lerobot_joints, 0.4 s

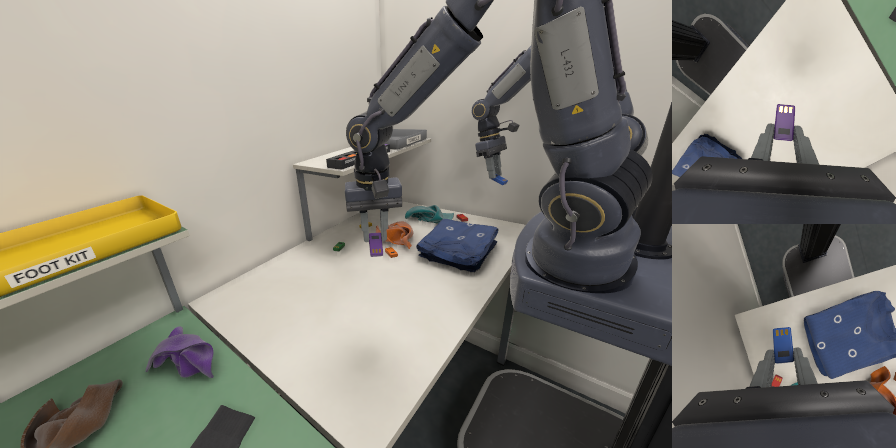R joints 6 24 -18 105 -16 60 0, 359 -356 232, -26 5 -97, 21 98 0, 27. L joints -10 17 -27 112 -10 46 -59, 401 302 262, 5 -7 -100, 75 66 -1, 27. Torso joints 551. Base. Camera 36 784 563, 65 -65 -41, -73 -67 -9
{"right_j1.pos": 5.9, "right_j2.pos": 24.0, "right_j3.pos": -18.5, "right_j4.pos": 105.0, "right_j5.pos": -15.8, "right_j6.pos": 60.4, "right_j7.pos": 0.1, "right_grip.pos": 24, "left_j1.pos": -10.2, "left_j2.pos": 16.7, "left_j3.pos": -27.1, "left_j4.pos": 112.4, "left_j5.pos": -9.5, "left_j6.pos": 45.8, "left_j7.pos": -58.7, "left_grip.pos": 24, "t1.pos": 551.4, "forward.pos": 0.0, "left.pos": 0.0, "turn_left.pos": 0.0}

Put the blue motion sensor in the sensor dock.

{"right_j1.pos": 5.9, "right_j2.pos": 24.1, "right_j3.pos": -18.5, "right_j4.pos": 104.8, "right_j5.pos": -15.8, "right_j6.pos": 60.5, "right_j7.pos": 0.1, "right_grip.pos": 1, "left_j1.pos": -10.2, "left_j2.pos": 16.8, "left_j3.pos": -27.1, "left_j4.pos": 112.2, "left_j5.pos": -9.5, "left_j6.pos": 45.9, "left_j7.pos": -58.8, "left_grip.pos": 0, "t1.pos": 551.4, "forward.pos": 25.3, "left.pos": 0.0, "turn_left.pos": 0.0}
